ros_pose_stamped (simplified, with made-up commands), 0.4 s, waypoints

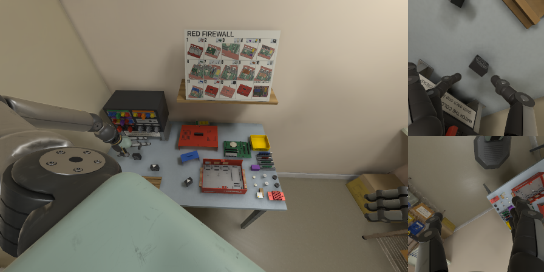R 384 -270 1329, 0 0 -100, 0 100 0, 126, tips 0 -75 145, 23 74 147, 0 74 147, -23 74 147. L 293 659 938, 24 3 -97, -89 40 -21, 56, tips 0 38 145, 23 -102 129, 0 -36 147, -23 -102 130. Base. Camera 117 45 1655, 53 36 -76, 56 -83 0
right_pose: {position: {x: 0.3839, y: -0.2701, z: 1.3292}, orientation: {x: 0.000, y: -1.000, z: 0.000, w: 0.002}}
right_gripper: {position: 0.1261}
right_thumb: {thumb_x: 0.0000, thumb_y: -0.0753, thumb_z: 0.1451}
right_index: {index_x: 0.0230, index_y: 0.0736, index_z: 0.1467}
right_middle: {middle_x: 0.0000, middle_y: 0.0736, middle_z: 0.1467}
right_ring: {ring_x: -0.0230, ring_y: 0.0736, ring_z: 0.1467}
left_pose: {position: {x: 0.2925, y: 0.6594, z: 0.9384}, orientation: {x: -0.545, y: 0.829, z: -0.056, w: 0.110}}
left_gripper: {position: 0.0562}
left_thumb: {thumb_x: 0.0000, thumb_y: 0.0382, thumb_z: 0.1446}
left_index: {index_x: 0.0230, index_y: -0.1024, index_z: 0.1293}
left_middle: {middle_x: 0.0000, middle_y: -0.0358, middle_z: 0.1468}
left_ring: {ring_x: -0.0230, ring_y: -0.1021, ring_z: 0.1295}
base: {forward: 0.0000, left: 0.0000, turn_left: 0.000}

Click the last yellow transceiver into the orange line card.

right_pose: {position: {x: 0.3836, y: -0.2704, z: 1.3292}, orientation: {x: 0.000, y: -1.000, z: 0.000, w: 0.002}}
left_pose: {position: {x: 0.2921, y: 0.6628, z: 0.9365}, orientation: {x: -0.690, y: 0.712, z: -0.132, w: 0.015}}
left_gripper: {position: 0.0580}
left_thumb: {thumb_x: 0.0000, thumb_y: 0.0380, thumb_z: 0.1447}
left_index: {index_x: 0.0230, index_y: -0.1029, index_z: 0.1296}
left_middle: {middle_x: 0.0000, middle_y: -0.0356, middle_z: 0.1468}
left_ring: {ring_x: -0.0230, ring_y: -0.1015, ring_z: 0.1297}
base: {forward: 0.0000, left: 0.0001, turn_left: 0.000}
